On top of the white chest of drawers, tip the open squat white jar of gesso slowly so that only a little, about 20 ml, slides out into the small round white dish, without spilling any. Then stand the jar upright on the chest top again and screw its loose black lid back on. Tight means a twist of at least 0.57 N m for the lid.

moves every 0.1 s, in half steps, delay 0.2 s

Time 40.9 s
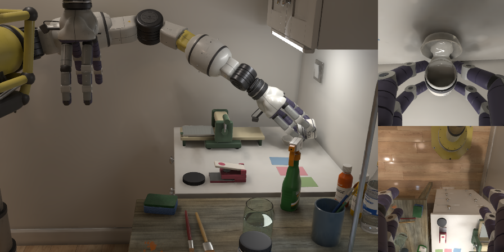C520 R418586560500600500492500600202t529383735i529616735m471616735r471384735e368485454 L620653650578562493509499600056t530540734i529458734m471454734r471546735e456558705

Re500498500 L514498499501500520500e513532456
L515496496501500520500
L513498497502500519500
L512500498501500514500
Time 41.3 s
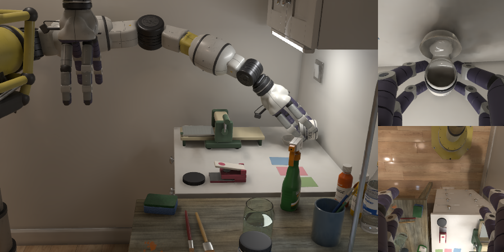C520 R418586560500600500492500600202t529383735i529616735m471616735r471384735e368484454 L622653650569572493510500600056t530540734i529458734m471454734r471546735e458565698

L509502498502498506500
L507500499501498502500
L509498498
hold
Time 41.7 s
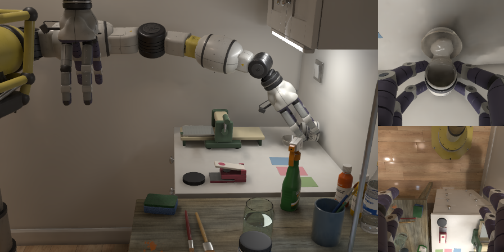C520 R418586560500600500492500600202t529383735i529616735m471616735r471384735e368484455 L623654650562578493510501600056t530540734i529458734m471454734r471546735e459570688

L503500500503498497500
hold
hold
L500498500500500500500
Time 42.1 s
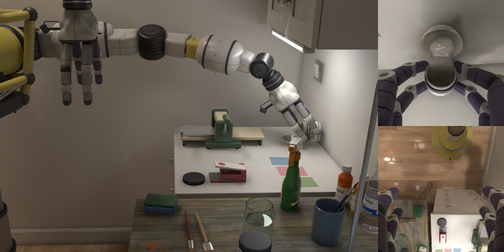C520 R418586560500600500492500600202t529383735i529616735m471616735r471384735e368484454 L624654650562578494509500600056t530540734i529458734m471454734r471546735e460570686

L500498500
hold
hold
hold
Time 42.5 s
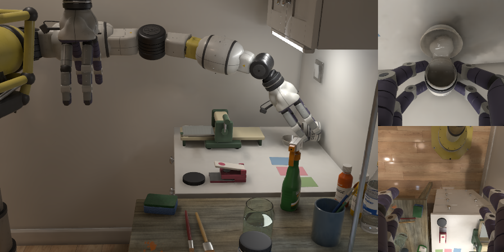C520 R418586560500600500492500600202t529383735i529616735m471616735r471384735e368484454 L624653649562578495509500600056t530540734i529458734m471454734r471546735e460570686

hold
hold
hold
hold
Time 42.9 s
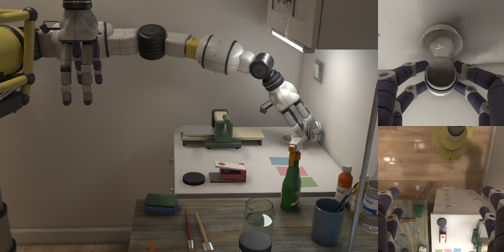C520 R418586560500600500492500600202t529383735i529616735m471616735r471384735e368484454 L624653649562578495509500600056t530540734i529458734m471454734r471546735e460570686

hold
hold
L503498500
L504500499500500503500
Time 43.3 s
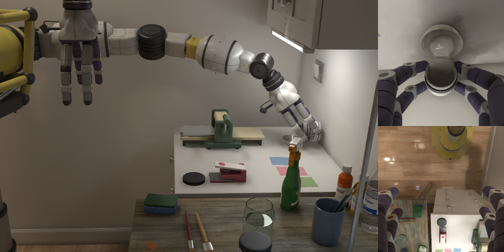C520 R418586560500600500492500600202t529383735i529616735m471616735r471384735e368484454 L624653649562578495509500600056t530540734i529458734m471454734r471546735e460570686

L504500499
L504500499
L506498501
L504500499
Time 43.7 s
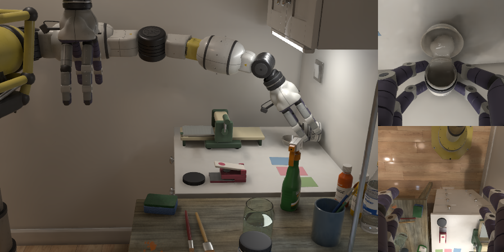C520 R418586560500600500492500600202t529383735i529616735m471616735r471384735e368484454 L625654649561579494509500600056t530540734i529458734m471454734r471546735e460572682

hold
hold
hold
hold
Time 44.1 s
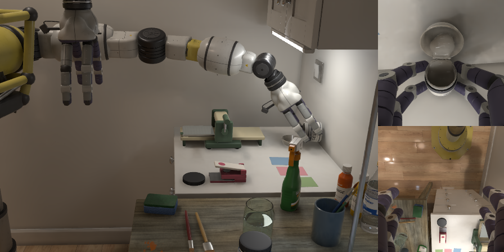C520 R418586560500600500492500600202t529383735i529616735m471616735r471384735e368484454 L625654649561579494509500600056t530540734i529458734m471454734r471546735e460573680

hold
hold
hold
L500494500
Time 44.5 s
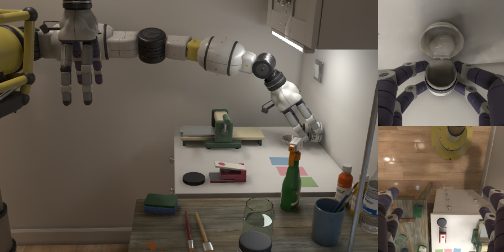C520 R418586560500600500492500600202t529383735i529616735m471616735r471384735e368484454 L626654649561579495509500600056t530540734i529458734m471454734r471546735e460573680

L500492500
L500490500
L498490501
L497488500
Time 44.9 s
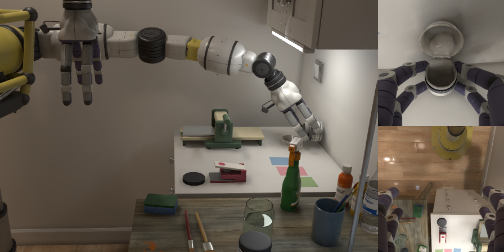C520 R418586560500600500492500600202t529383735i529616735m471616735r471384735e368484454 L626653649561579495509500600056t530540734i529458734m471454734r471546735e460572681

L497488500
L494486499500502503500
L490488500501502504500
L487490500499500506500
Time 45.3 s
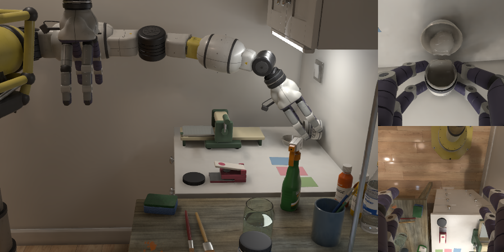C520 R418586560500600500492500600202t529383735i529616735m471616735r471384735e368485454 L625651649561579495509500600056t530540734i529458734m471454734r471546735e460570682

L486494501499500506500
L491496502
L497498503501500502500
hold
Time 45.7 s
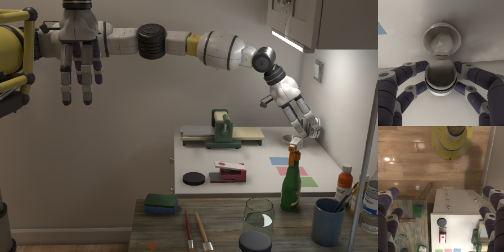C520 R418586560500600500492500600202t529383735i529616735m471616735r471384735e368485454 L622649649558581494510500600056t530540734i529458734m471454734r471546735e460568684

hold
L500498500
hold
hold
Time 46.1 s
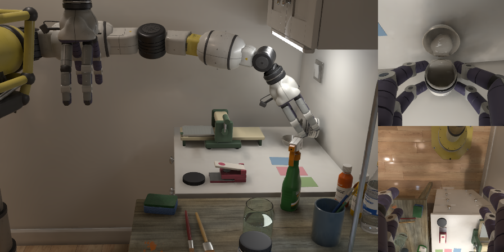C520 R418586560500600500492500600202t529383735i529616735m471616735r471384735e368484454 L622649650558581495510500600056t530540734i529458734m471454734r471546735e460568683

hold
hold
hold
L489494496500498500500
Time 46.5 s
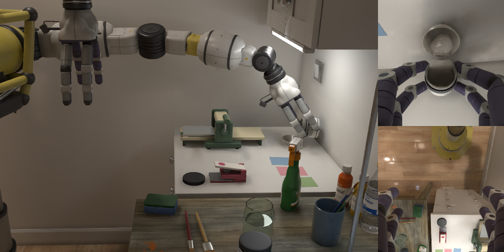C520 R418586560500600500492500600202t529383735i529616735m471616735r471384735e368484454 L622649650558581495510500600056t530540734i529458734m471454734r471546735e460568683

L474490490500498503500
L451484481501500507500
L429482468499504511500
L419484455501512514500
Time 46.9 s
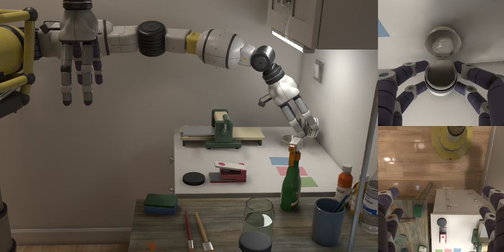C520 R418586560500600500492500600202t529383735i529616735m471616735r471384735e368485454 L619648648557582496508499600056t530540734i529458734m471454734r471546735e459563690

L420488450501518517500
L419494443502526522500
L420496441502532524500
L423496439505538525500
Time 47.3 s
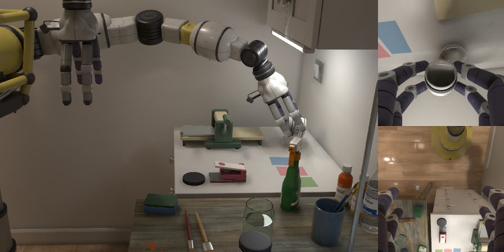C520 R418586560500600500492500600202t529383735i529616735m471616735r471384735e368485454 L602645639549587493517498599056t530540734i529458734m471454734r471546735e456555699

L425496437507542528500
L426500436510546528500
L431500438512550527500
L434500443515550524500
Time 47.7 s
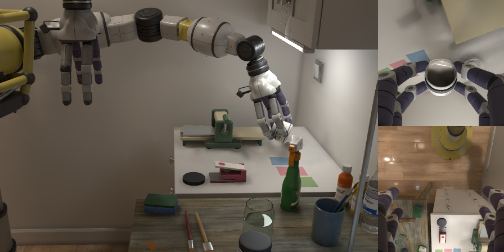C520 R418586560500600500492500600202t529383735i529616735m471616735r471384735e368484454 L585645626532594486544498590056t530540734i529458734m471454734r471546735e457554696

L437500446516550523500
L438502450518550522500
L441502453522550521500
L443502456524548516500
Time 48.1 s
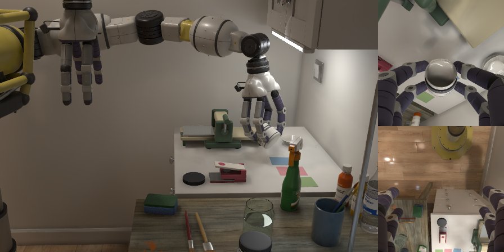C520 R418586560500600500492500600202t529383735i529616735m471616735r471384735e368484455 L570645615512599489573499568056t530540734i529458734m471454734r471546735e459556682

L443500456526548515500
L443500462526548512500
L440500462527548511500e494488430
L443500469529546507500e493480444
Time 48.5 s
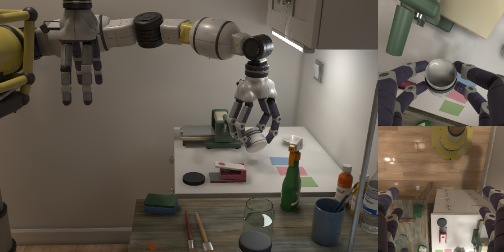C520 R418586560500600500492500600202t529383735i529616735m471616735r471384735e368484455 L558646607499600504593499537056t530540734i529458734m471454734r471546735e459555666

L442500468528548505500e493478457
L440500472529548504500e492474468
L438500476530548501500
L437500480528548500500
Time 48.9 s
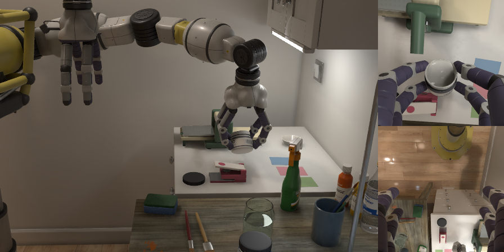C520 R418586560500600500492500600202t529383735i529616735m471616735r471384735e368485454 L546646601501597524600498503056t530540734i529458734m471454734r471546735e457550659

L436500483529546497500
L436502488527544495500
L431504489528544493500
L431504495526544491500
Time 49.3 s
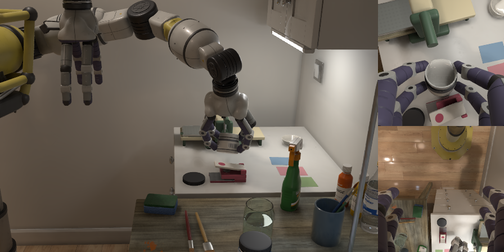C520 R418586560500600500492500600202t529383735i529616735m471616735r471384735e368484454 L534646598516589542595498468056t530540734i529458734m471454734r471546735e455541658

L428506497525544490500
L426508504525544487500
L421516511524542485500e483456496
L420532517521538485500
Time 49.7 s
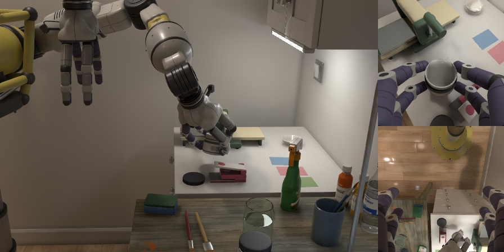C520 R418586560500600500492500600202t529383735i529616735m471616735r471384735e368485454 L520647598541577548578498437056t530540734i529458734m471454734r471546735e453531660

L428542520515530487500
L450546518511520494500e510524502
L473542512506508498500e520550512
L493532504e516544507
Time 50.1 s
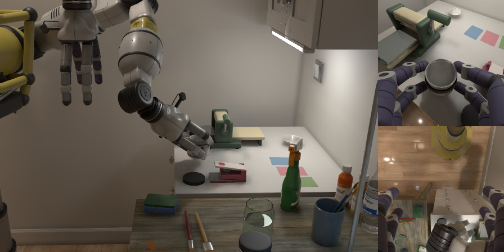C520 R418586560500600500492500600202t529383735i529616735m471616735r471384735e368485454 L505653601564563543556499417056t530540734i529458734m471454734r471546735e452528659

L497524500e509530498
Le503510500
hold
hold
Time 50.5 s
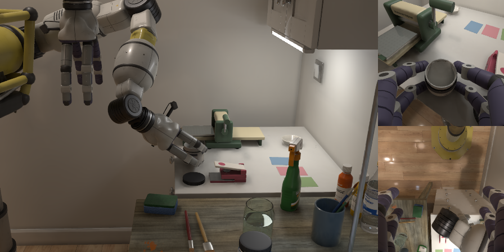C520 R418586560500600500492500600202t529383735i529616735m471616735r471384735e368485454 L503659602565563543555500417056t530540734i529458734m471454734r471546735e454535660

hold
hold
L500500500r500475493
Lt500496498i500510497m500514497r500486496
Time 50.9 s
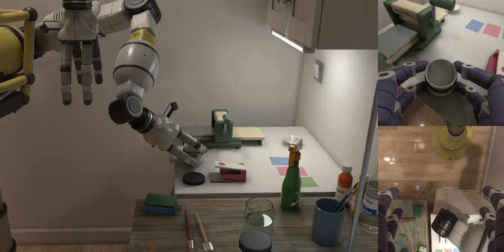C520 R418586560500600500492500600202t529383735i529616735m471616735r471384735e368485454 L503659602565563543555500417056t530540734i529458734m471454734r471546735e454535660

Lt500510500i500493500m500497500r500503499
Lt500518501i500484501m500488500r500512500
Lt500518501i500482501m500486500r500512500
Lt500510500r500510500
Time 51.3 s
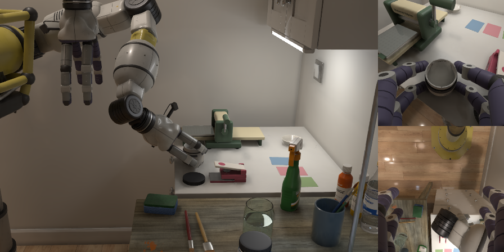C520 R418586560500600500492500600202t529383735i529616735m471616735r471384735e368485454 L503659602565563543555500417064t530546734i529456733m471452734r471549734e454535660

Lt500502500i500496500m500496500r500504500
Lr500501500
hold
Lr500499500
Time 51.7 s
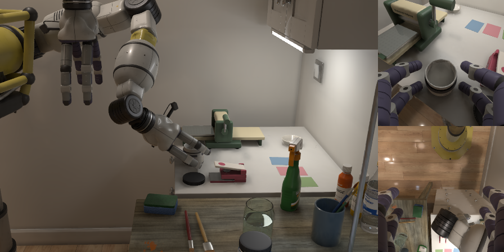C520 R418586560500600500492500600202t529383735i529616735m471616735r471384735e368485454 L503659602565563543555500417093t530559734i529441734m471441734r471559734e454535660

hold
hold
L497490497
L495476494500494503500
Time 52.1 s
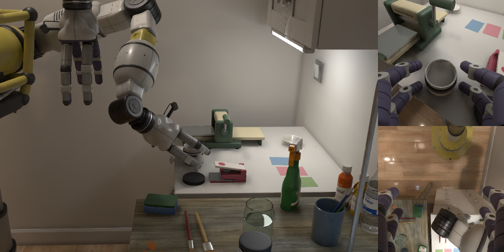C520 R418586560500600500492500600202t529383735i529616735m471616735r471384735e368485454 L503659602565563543555500417092t530559734i529441734m471441734r471559734e454535660

L494456484494474508500
L497444474487454516500
L502448467480438519500
L506456466477426519500
